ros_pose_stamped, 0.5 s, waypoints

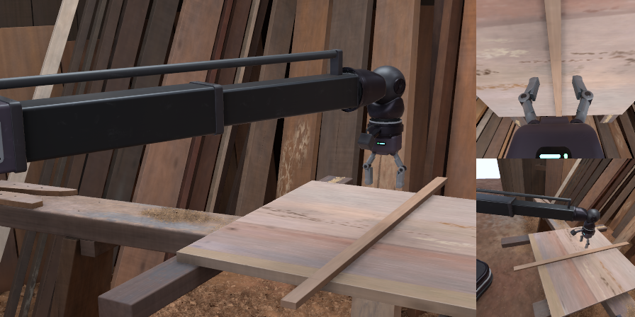R 1074 315 160, 0 0 -100, -66 75 0, 52. Camera 358 -960 541, 30 93 -22, 95 -31 -2
pose: {position: {x: 1.0739, y: 0.3154, z: 0.1598}, orientation: {x: 0.353, y: -0.936, z: 0.002, w: 0.001}}
gripper: {position: 0.0516}

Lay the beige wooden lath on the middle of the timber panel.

pose: {position: {x: 1.0739, y: 0.3155, z: 0.1659}, orientation: {x: 0.353, y: -0.936, z: 0.002, w: 0.001}}
